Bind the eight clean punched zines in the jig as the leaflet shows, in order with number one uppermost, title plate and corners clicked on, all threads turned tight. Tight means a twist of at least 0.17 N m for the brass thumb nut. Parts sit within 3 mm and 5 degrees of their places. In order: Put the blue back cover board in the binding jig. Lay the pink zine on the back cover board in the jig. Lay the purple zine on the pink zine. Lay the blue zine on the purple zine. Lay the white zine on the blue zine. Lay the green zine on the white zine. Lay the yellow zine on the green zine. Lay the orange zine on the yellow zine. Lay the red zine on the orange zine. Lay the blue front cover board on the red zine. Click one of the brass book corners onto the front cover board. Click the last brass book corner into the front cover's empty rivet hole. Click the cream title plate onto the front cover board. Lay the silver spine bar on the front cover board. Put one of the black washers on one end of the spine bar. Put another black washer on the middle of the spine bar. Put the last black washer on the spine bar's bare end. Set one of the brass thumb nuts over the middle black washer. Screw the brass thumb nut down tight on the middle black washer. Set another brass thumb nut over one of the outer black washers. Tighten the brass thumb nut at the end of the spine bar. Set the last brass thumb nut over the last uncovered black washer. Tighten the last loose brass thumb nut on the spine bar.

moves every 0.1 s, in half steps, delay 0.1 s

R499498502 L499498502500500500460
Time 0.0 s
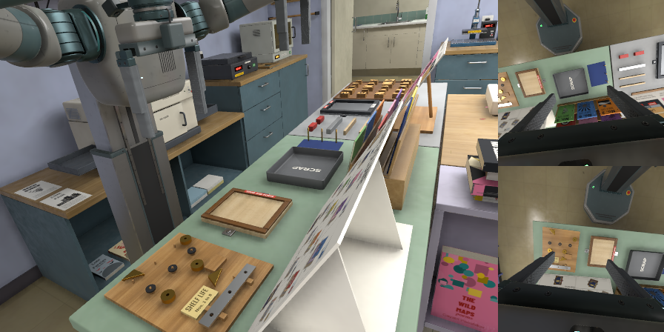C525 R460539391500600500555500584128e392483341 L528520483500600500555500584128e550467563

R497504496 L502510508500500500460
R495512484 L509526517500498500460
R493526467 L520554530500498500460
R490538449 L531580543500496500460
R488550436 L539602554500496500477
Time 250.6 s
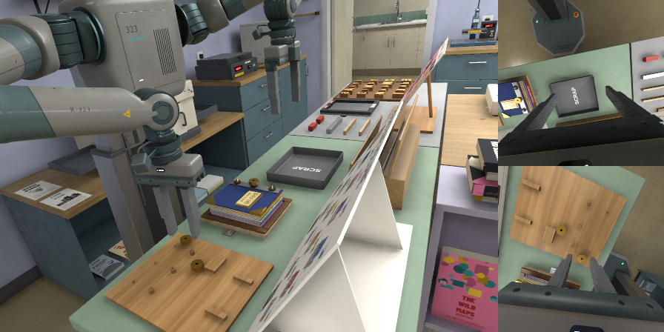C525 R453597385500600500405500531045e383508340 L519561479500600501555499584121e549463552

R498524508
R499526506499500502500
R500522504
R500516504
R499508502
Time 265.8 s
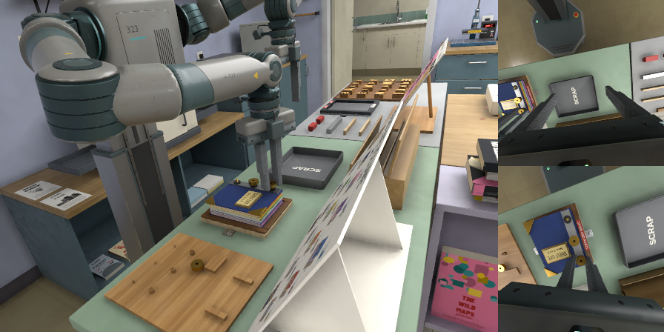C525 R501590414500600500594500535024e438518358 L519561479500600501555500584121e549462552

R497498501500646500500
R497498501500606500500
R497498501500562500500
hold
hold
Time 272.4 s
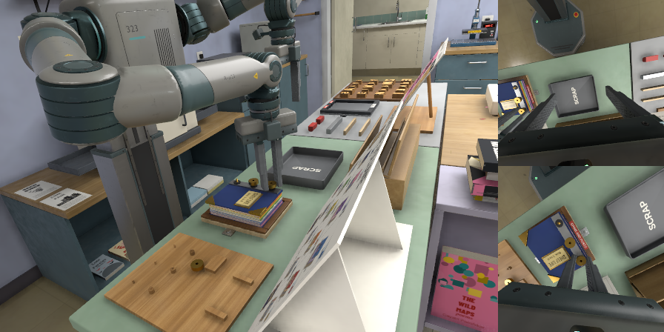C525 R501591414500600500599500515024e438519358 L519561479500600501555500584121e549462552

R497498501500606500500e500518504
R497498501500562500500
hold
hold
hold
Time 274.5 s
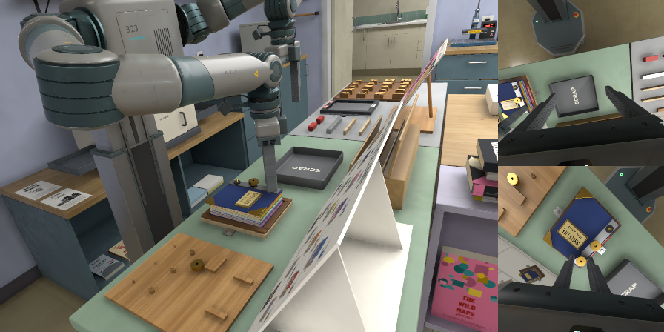C525 R501591414500600500476500597031e439512357 L519561479500600501555499584121e549462552

R497498501500348500500
R497498501500348500500e506480501
R497498501500350500500
R498498499500350500500
R500498500500350500500
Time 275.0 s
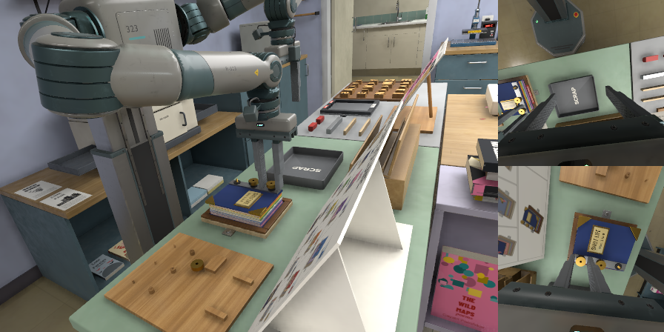C525 R501591414500600500404500528031e440508357 L519561479500600501555500584121e549462552

R499498502500348500500e504482500
R497498501500348500500
R497498501500348500500
R498498499500348500500
R497498501500350500500e505486503
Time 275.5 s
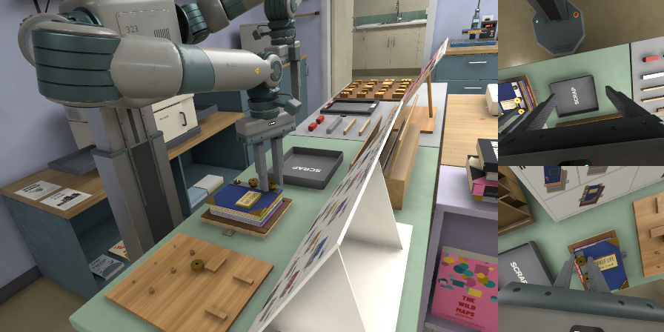C525 R501591414500600500428499431031e441505358 L519561479500600501555500584121e549463552

R497498501500350500500
R497498501500350500500
R497498501500348500500
R497498501500356500500e505488503
R499498502502392501500
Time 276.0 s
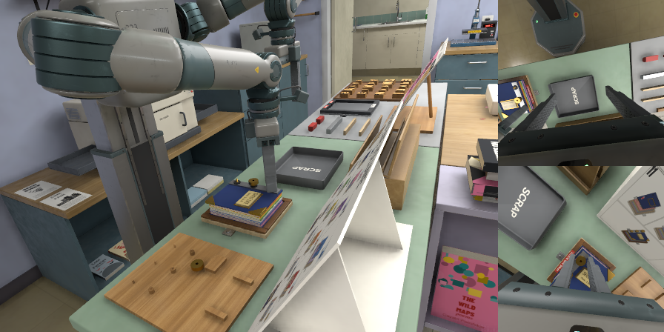C525 R501591414500600499522499402031e441502358 L519561479500600501555500584121e549462552

R497498501502436501469
R497500501500482500500
R498500499500518500500
R498500499500564500500
R498500499500604500500e498510499
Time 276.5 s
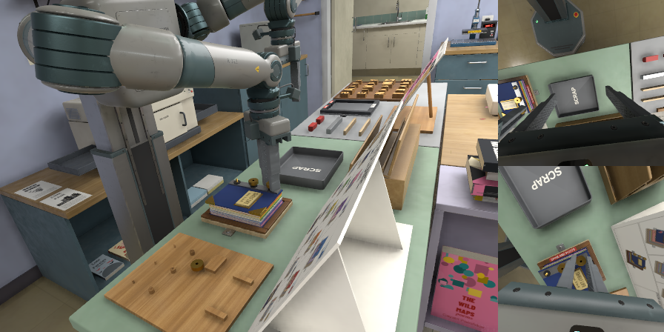C525 R501591414500600500537500407024e441502358 L519561479500600501555500584121e549462552

R498500499500634500500
R498500499498646499500
R498500499498650499500
R498500499498652499500e497514498
R498500499498652499500
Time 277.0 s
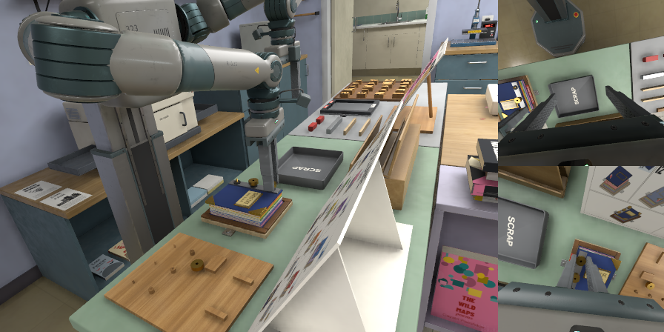C525 R501591414500600500444500417024e441504358 L519561479500600501555500584121e549462552

R498500499498652499500
R498500499500652500500e501516503
R498500499500652500500
R498500499500652500500
R498500499500652500500
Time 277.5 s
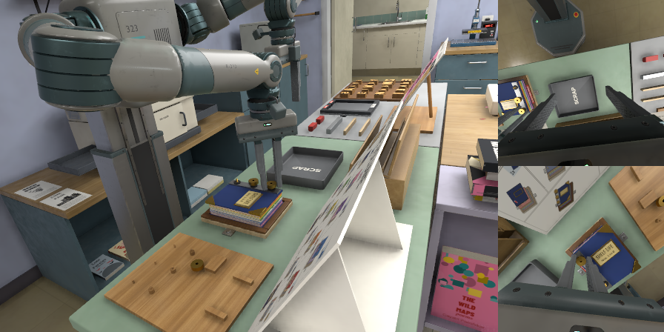C525 R501591414500600500400500507024e440507357 L519561479500600501555500584121e549462552

R498500499500652500500e499518502
R498500499500652500500
R498498499500652500500
R498498499500652500500
R497498501500652500500e499518502
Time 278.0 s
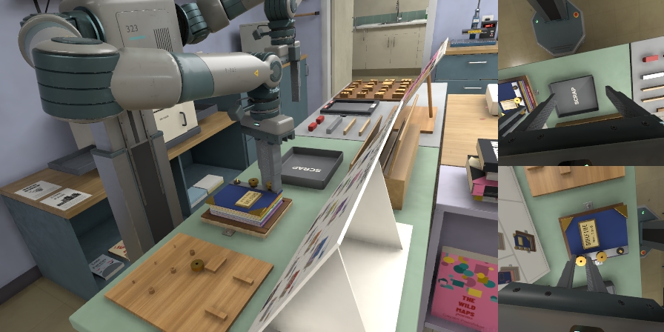C525 R501591414500600500456500590024e439511357 L519561479500600501555500584121e549462552

R497498501500652500500
R497498501500652500500
R497498501500652500500
R497498501500652500500e498522503
R497498501500652500500
